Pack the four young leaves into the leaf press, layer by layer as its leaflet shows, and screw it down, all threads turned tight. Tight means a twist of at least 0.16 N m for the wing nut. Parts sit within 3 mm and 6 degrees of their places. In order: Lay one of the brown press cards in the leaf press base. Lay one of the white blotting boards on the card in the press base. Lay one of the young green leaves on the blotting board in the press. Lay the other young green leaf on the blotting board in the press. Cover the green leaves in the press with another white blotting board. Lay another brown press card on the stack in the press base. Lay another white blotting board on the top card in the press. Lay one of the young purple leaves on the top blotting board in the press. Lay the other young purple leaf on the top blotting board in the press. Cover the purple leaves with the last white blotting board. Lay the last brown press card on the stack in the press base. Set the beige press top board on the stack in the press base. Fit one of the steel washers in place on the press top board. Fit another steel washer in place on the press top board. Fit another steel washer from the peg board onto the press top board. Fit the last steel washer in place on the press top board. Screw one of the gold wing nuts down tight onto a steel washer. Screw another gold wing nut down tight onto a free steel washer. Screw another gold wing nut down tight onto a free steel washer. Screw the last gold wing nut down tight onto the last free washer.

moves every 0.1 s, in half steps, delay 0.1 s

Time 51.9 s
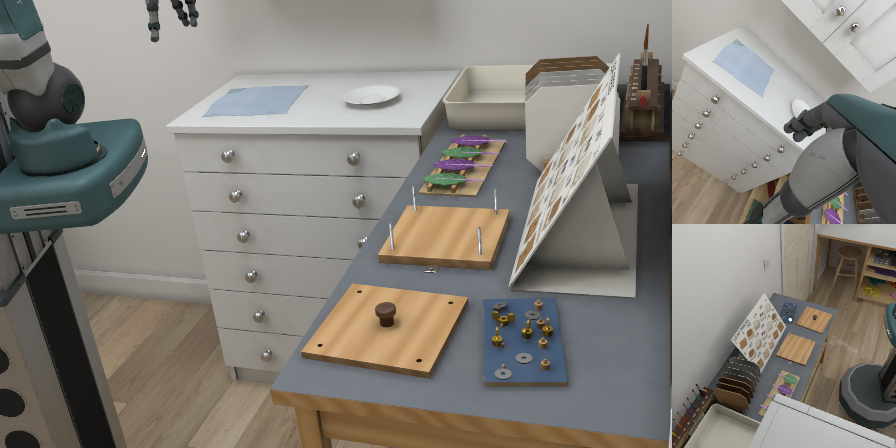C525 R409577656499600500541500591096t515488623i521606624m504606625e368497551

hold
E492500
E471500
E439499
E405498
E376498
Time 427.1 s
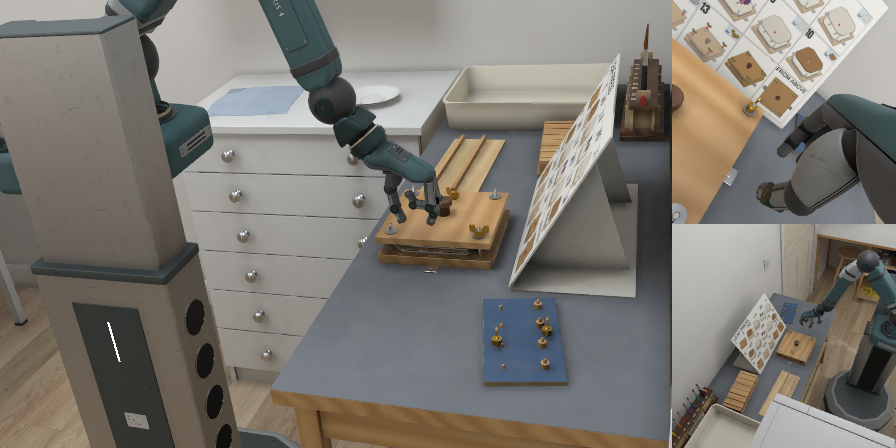C525 R514646556502600503591500458021t515522624i515572626m507544574e451513578

hold
hold
B503500500
B513500500
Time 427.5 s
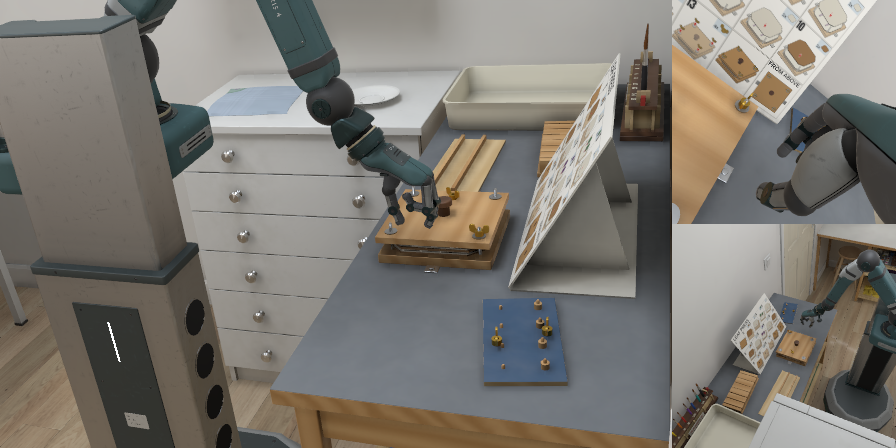C525 R513645555502600504589500455021t515522624i515572626m507544574e451513577

B528500500
B543500500
B553500500
B560500499
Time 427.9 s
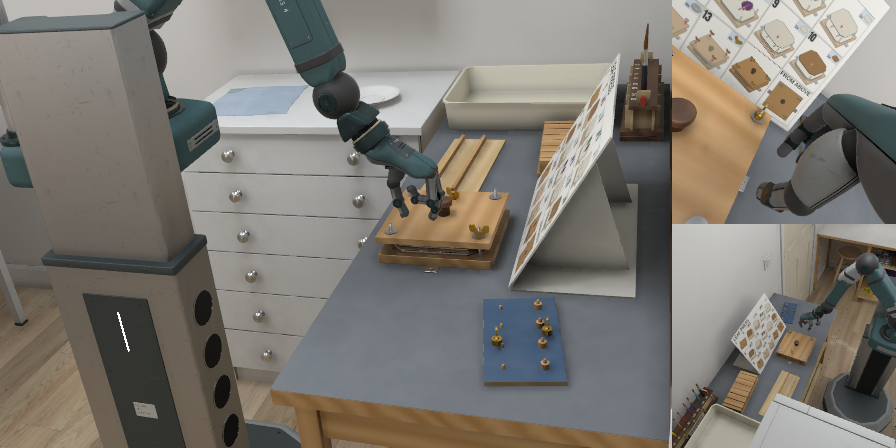C525 R517645565502600504589500455021t515522624i515572626m507544574e454513587

R500500500500500500500 B563500499
B561500499
R500500500 B556500500
B547500500
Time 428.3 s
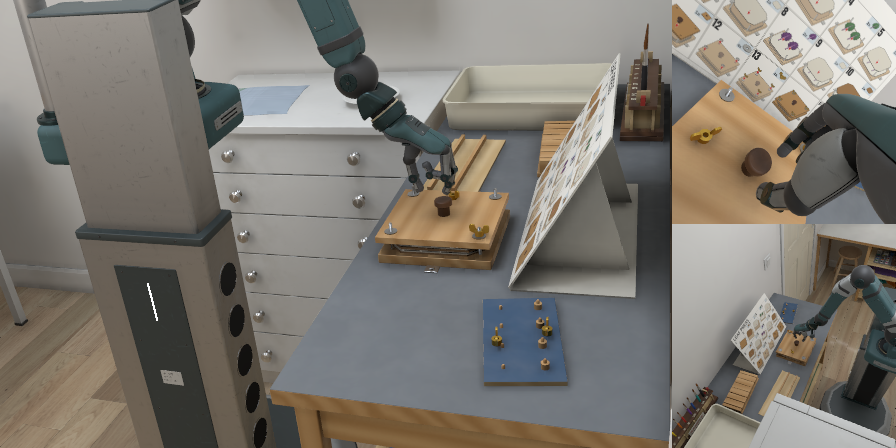C525 R525646589502600504589500455021t515522624i515572626m507544574e463513611

B534500500
B519500500
hold
hold
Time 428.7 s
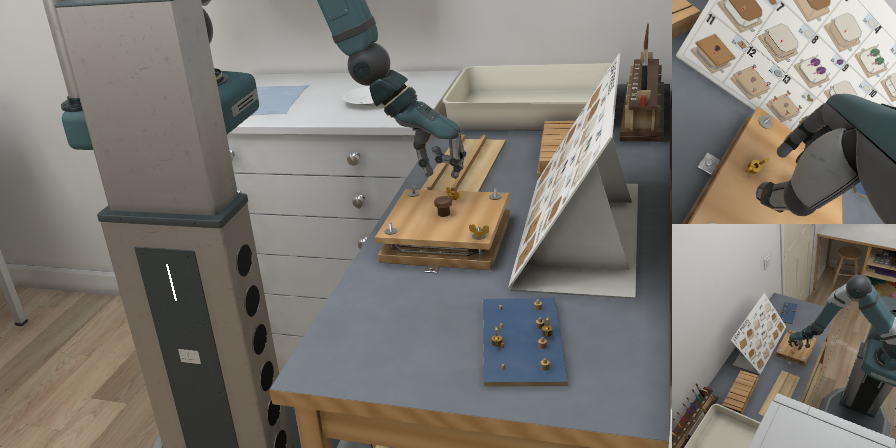C525 R531646603502600504589500455021t515522624i515572626m507544574e468513625

hold
hold
hold
hold
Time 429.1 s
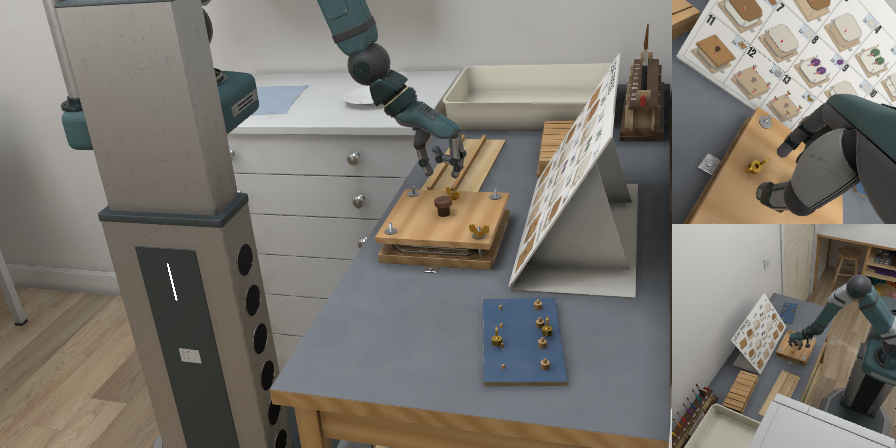C525 R530646602502600504589500455021t515522624i515572626m507544574e468513625

hold
hold
R500512496
R500522492500502500500
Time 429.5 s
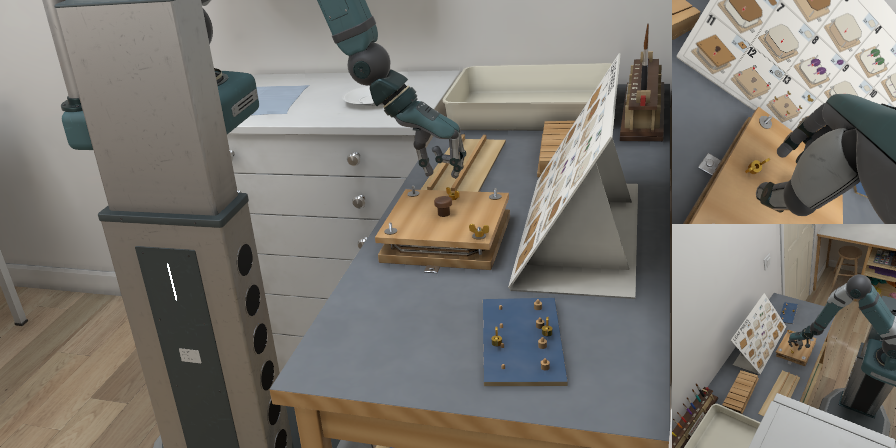C525 R530646602502600504589500455021t515522624i515572626m507544574e468513625

R500520492
hold
hold
hold
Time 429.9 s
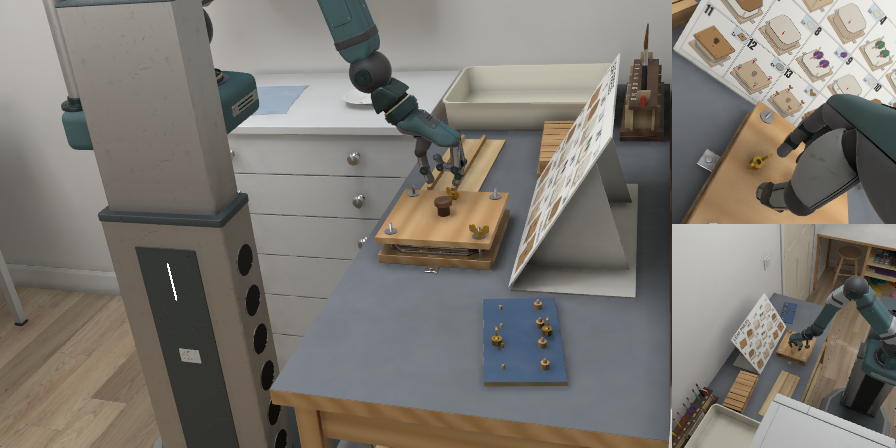C525 R530649601502600504589500454021t515522624i515572626m507544574e470516623

R516512503500498500500
R528528507500496500500
R524536507500496500500
R510534504
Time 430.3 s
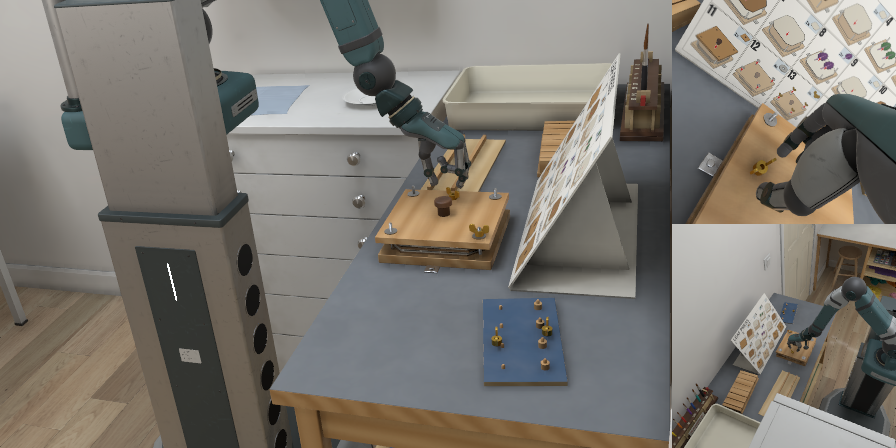C525 R532650601502600504589500455021t515522624i515572626m507544574e473518623

R500522502
hold
R500500500
Rt500505500i500494500
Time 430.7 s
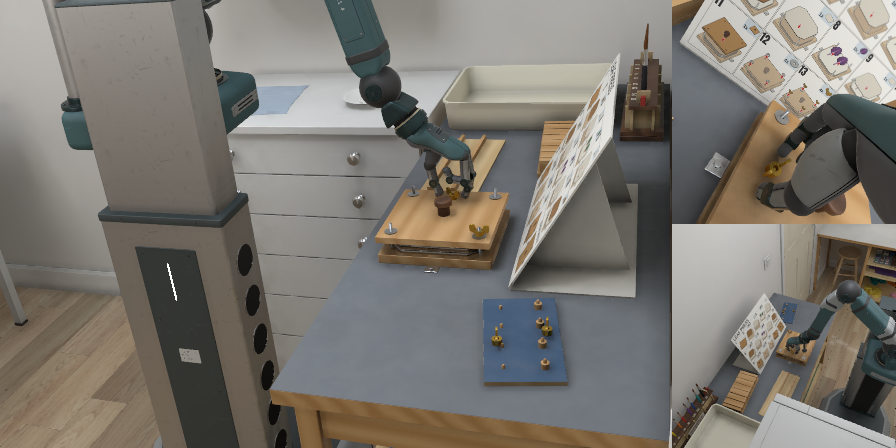C525 R534656602502600504590500456021t515522624i515572626m507544574e476522622

hold
Ri500494500
Rt500503501i500494500
Rt500503501i500494500
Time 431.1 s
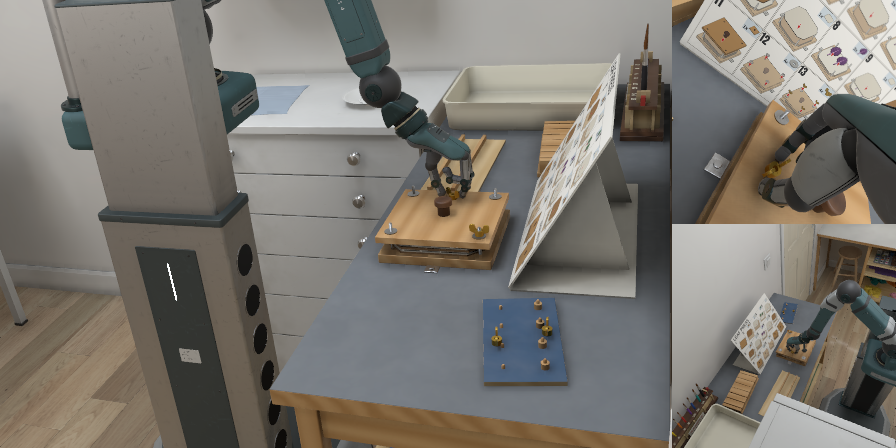C525 R534656602502600504590500456013t515527624i515566626m507544574e476522622

Rt500504500i501494500
Rt500506500i501494500
Rt500506500i501494500
Rt500503500i501494500
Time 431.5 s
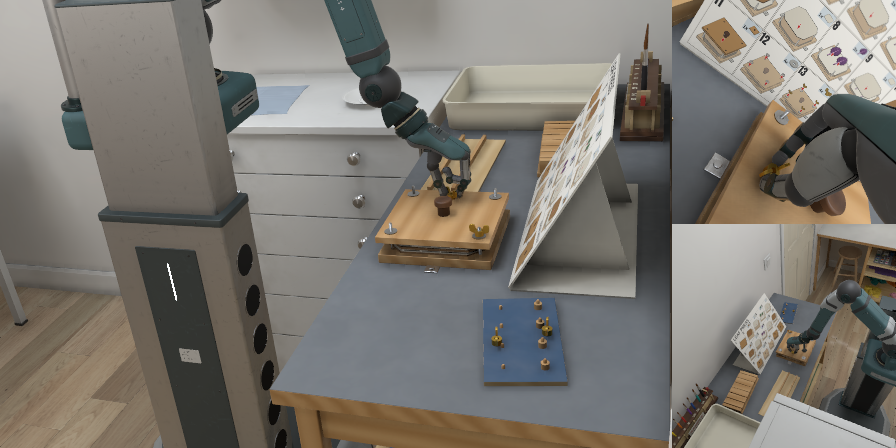C525 R534656602502600504590500456005t515531625i516559626m507544574e476522622

Rt500504498i500495498
Rt500508497i501492496m500500498
Rt501512496i502489495m500500497
Ri502490496m500500497
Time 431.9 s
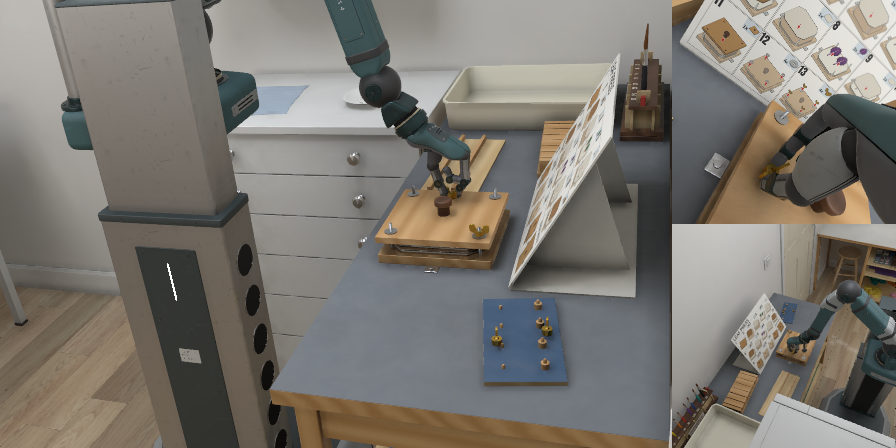C525 R534656602502600504590500456004t515532624i516557625m507544573e476522622

Rm500500497
Rm500500497
Rm500500497
hold
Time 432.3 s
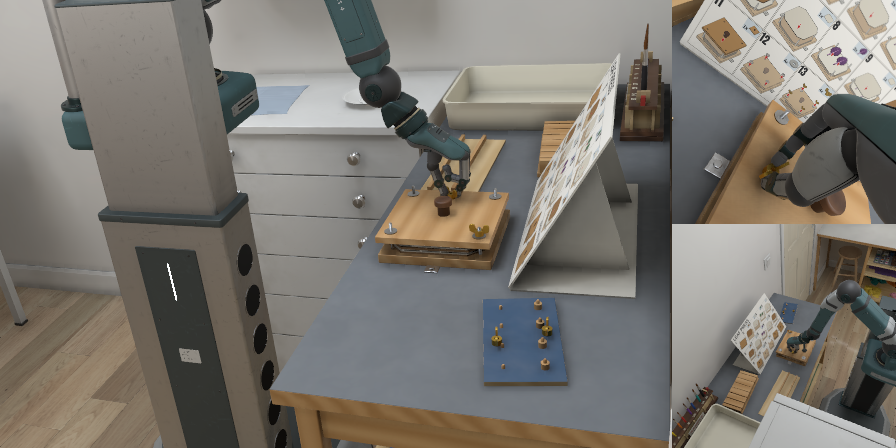C525 R534656602502600504590500456003t515532624i516557625m507544569e476522622

R500498500m500500497
R500486500
R502470498
R514456494m500500497
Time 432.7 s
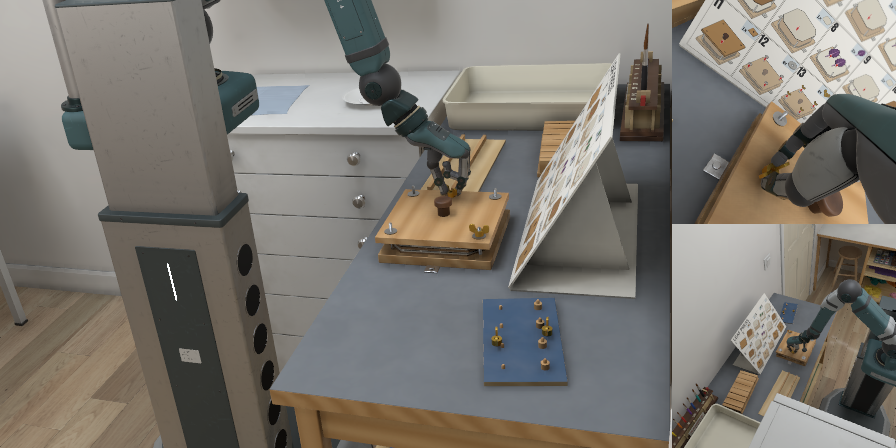C525 R535654602502600504590500456003t515532624i516557625m507544566e475521622

R530454485t501508498i500493498
R559470472t501505499i500496499m500500499
R579490463m500500501
R569512466m500500502
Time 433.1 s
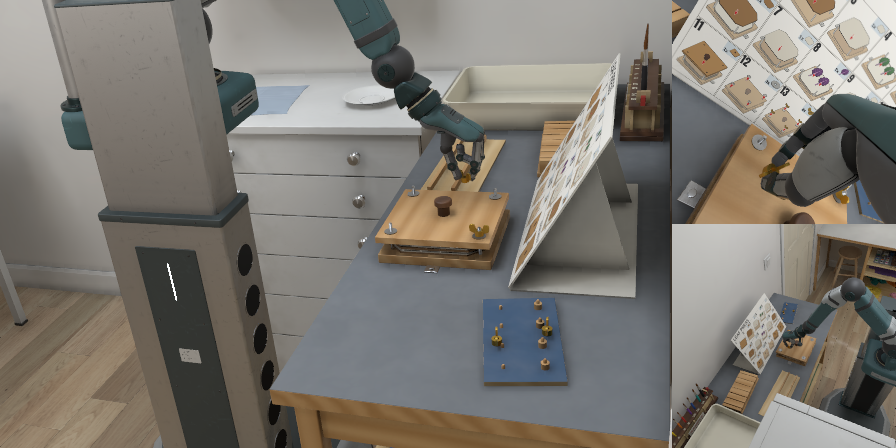C525 R543647598502600504590500456004t515532624i516557626m507544564e473518623

R547524476500500500500t501506498i501494498
R522518489t501507498i501493498
Rt501508498i501492498m500500499
Rm500500498
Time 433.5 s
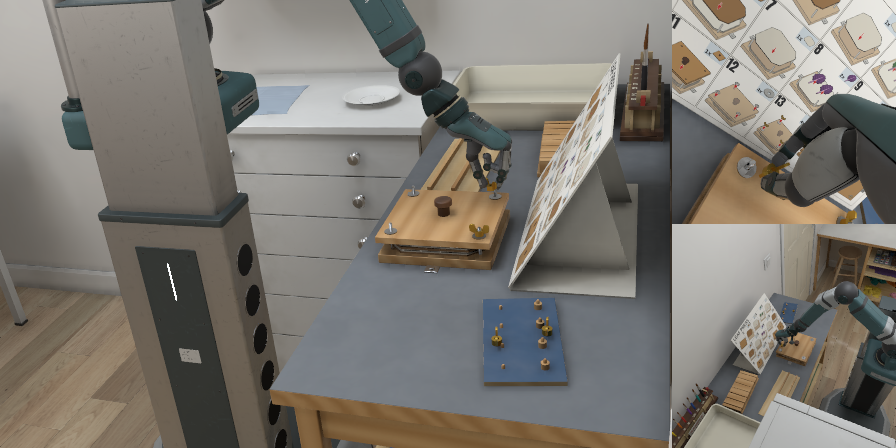C525 R552650594501600504590501456004t515532624i516557626m507544565e478525621

Ri501492497
hold
R502502504
R504502508
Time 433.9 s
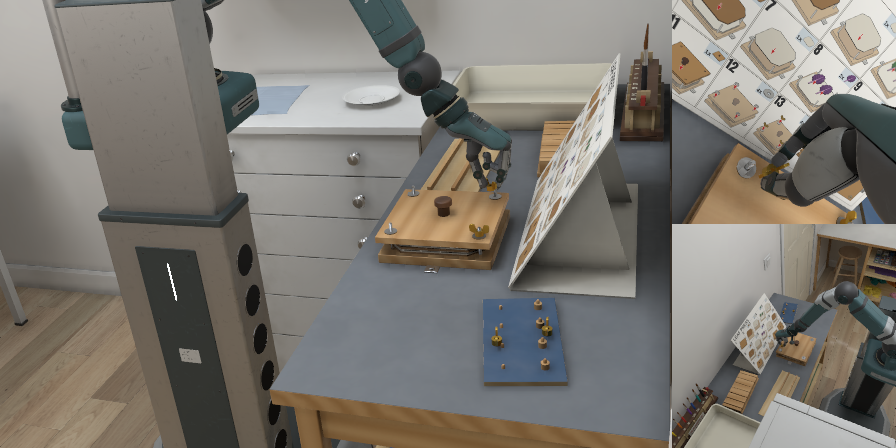C525 R552650594501600504590500456004t515532624i516557625m507544564e478525621

R506502510500498500500t501507498i501495498m500501499
R506500510t501506499i500496499m500500501
R506500512500498500500m500500502
R506500512500498500500t501505499
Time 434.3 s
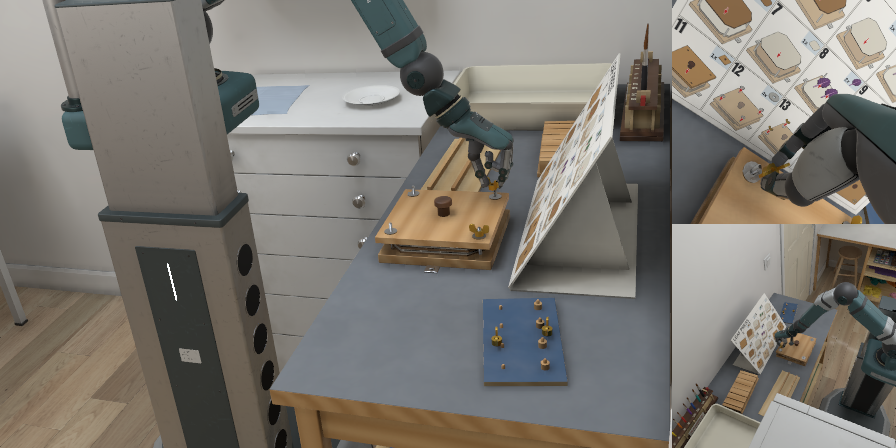C525 R553651596501600504590500457004t515532624i516558626m507545564e479525621

R506502512500498500500i501494498m500500502
R506502508500498500500
R502502504
R500504502
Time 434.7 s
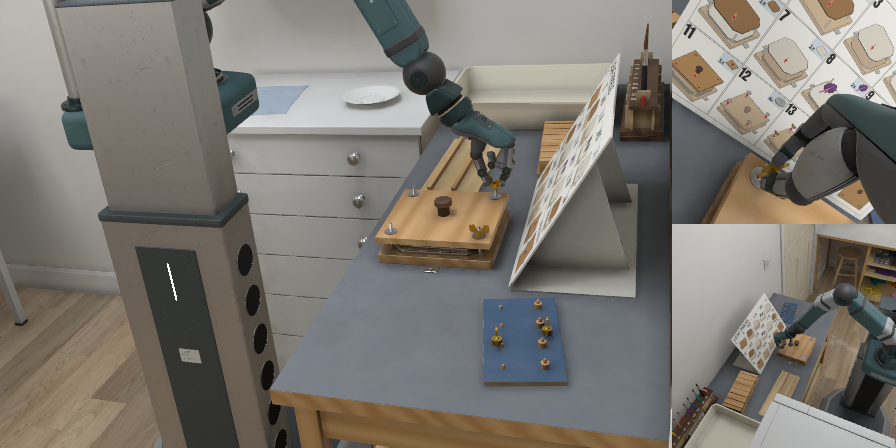C525 R554651598501600504591501458004t516532625i516557625m507545566e479526622

R500508502
R500510500
R500512500
R498514500
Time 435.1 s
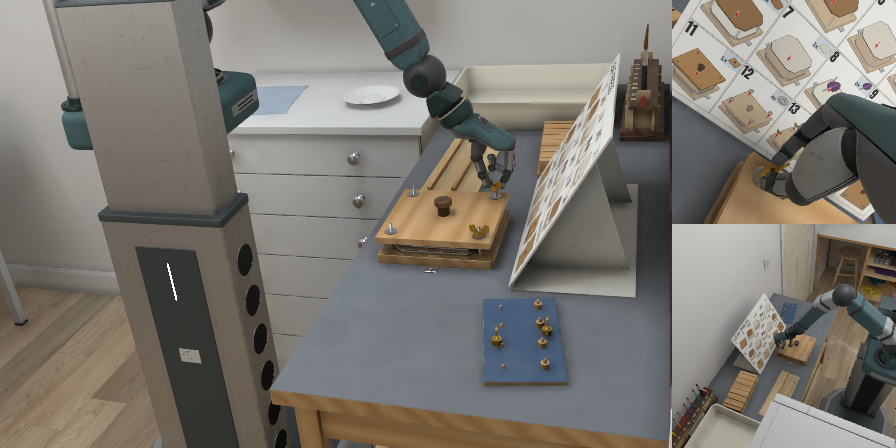C525 R554652598501600504591500458004t516532625i516557625m507545566e480527622

R498512500
Rt501506498
Rt501506498i501493498
Rt500507498i501492498m500500499
Rt501507498i502490497m500500498
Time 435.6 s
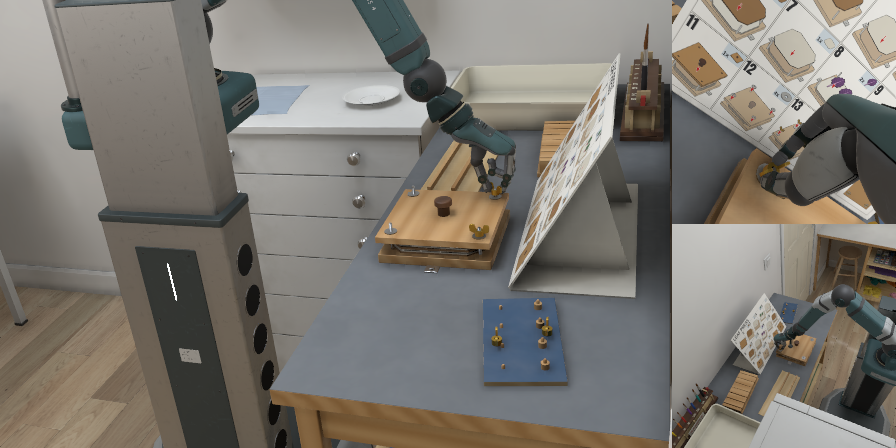C525 R554655598501600504591500458004t516533624i516558626m507545566e481528622

Rt500505499i501493498m500500499
R498502502498498500500t500501500i500499500m500500501
R496502504498496500500t500498500i499502500
R494500504496494502500t500496500i499504500
R494500504t500493500i499507499m500500501
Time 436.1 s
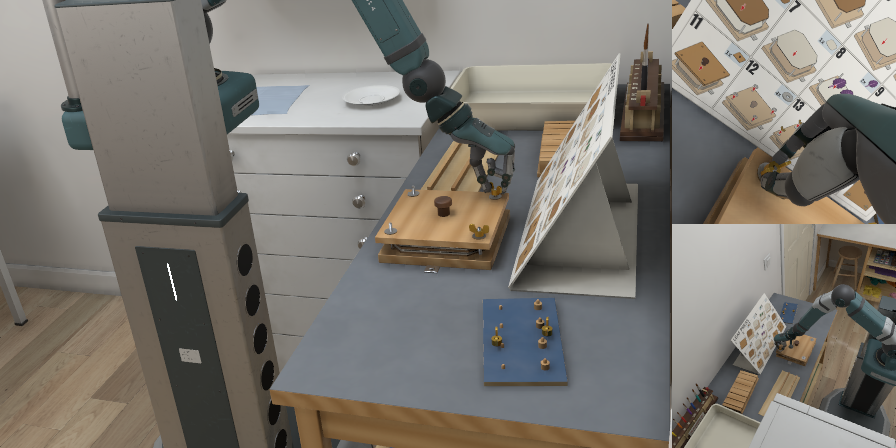C525 R554655598501600503592500460006t516532624i515561626m507545566e481528622

R496500502498496500500t500486500i500516498m500500502
R498498500496496500500t500489500i501516498
R498498500496496502500i501510499m499500502
R490498498i500501500m499499505
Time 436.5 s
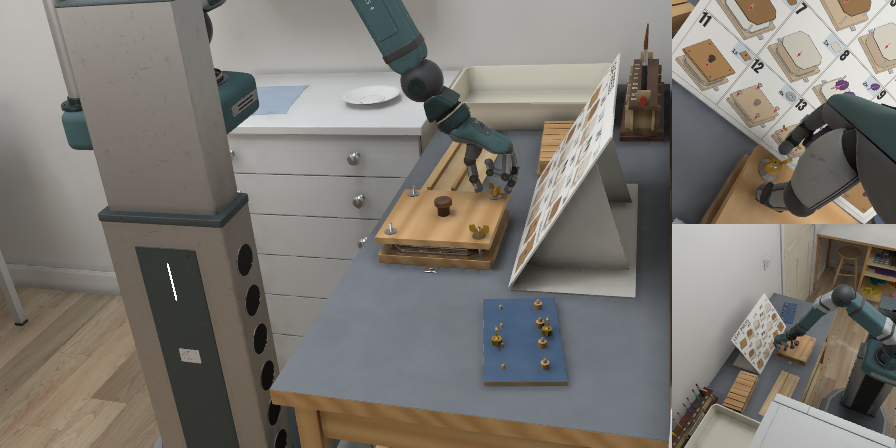C525 R553655598501600501593500463024t515521624i515575625m507545568e481528622

R470500489498502500500
R450500488498504500500i500498501m500499504
R442500510500502500500i500498501m500500502
R451500534500498500500i500496500
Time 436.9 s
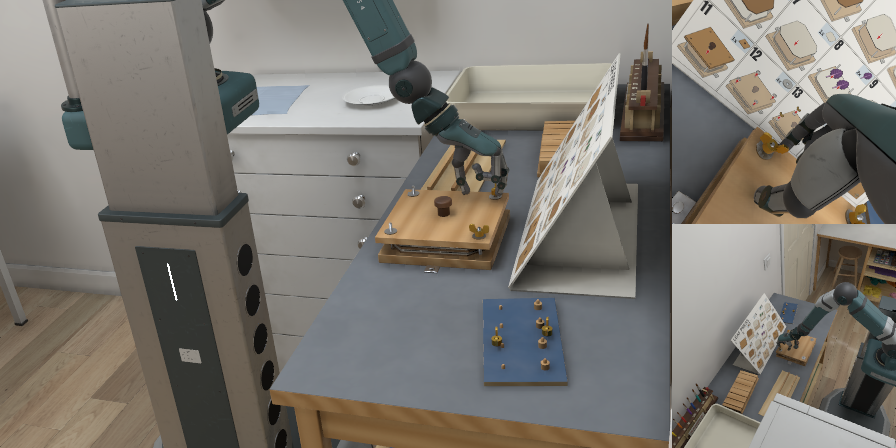C525 R546654597500600500593500462028t515518624i515579625m506543573e479525621

R482502549500492502500i500493500m500500501
R518502545500490502500
R549502520i501496500
R560502492i500499500
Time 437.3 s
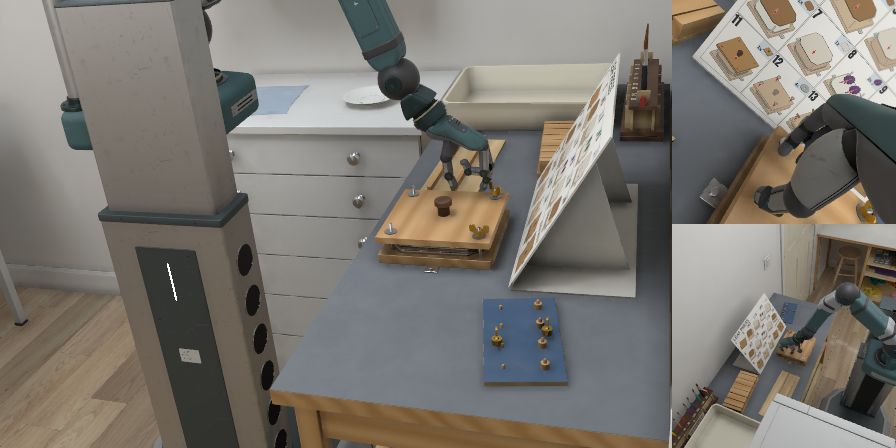C525 R544655605500600500594500467024t515518624i515572625m506543574e478523625

R545502462500504500500i500503500
R514502451500508500500i499505500
R477500461500510500500i499506500
R449498480500508500500
